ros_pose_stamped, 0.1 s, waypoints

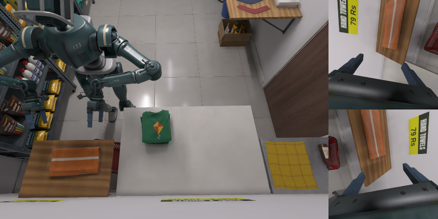R 493 -165 288, 83 14 -54, 53 10 84, 107. L 491 146 289, 83 -13 -54, -53 9 -84, 108. Base. Camera 809 532 1182, -40 -1 -92, 1 100 -2
right_pose: {position: {x: 0.4926, y: -0.1650, z: 0.2881}, orientation: {x: 0.564, y: 0.673, z: 0.364, w: 0.310}}
right_gripper: {position: 0.1065}
left_pose: {position: {x: 0.4906, y: 0.1458, z: 0.2892}, orientation: {x: -0.567, y: 0.670, z: -0.364, w: 0.311}}
left_gripper: {position: 0.1078}
base: {forward: 0.0000, left: 0.0000, turn_left: 0.000}

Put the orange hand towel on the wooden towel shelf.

right_pose: {position: {x: 0.4684, y: -0.1597, z: 0.3093}, orientation: {x: 0.570, y: 0.678, z: 0.355, w: 0.299}}
right_gripper: {position: 0.1095}
left_pose: {position: {x: 0.4656, y: 0.1405, z: 0.3101}, orientation: {x: -0.572, y: 0.676, z: -0.354, w: 0.302}}
left_gripper: {position: 0.1098}
base: {forward: 0.0002, left: 0.0004, turn_left: 0.000}
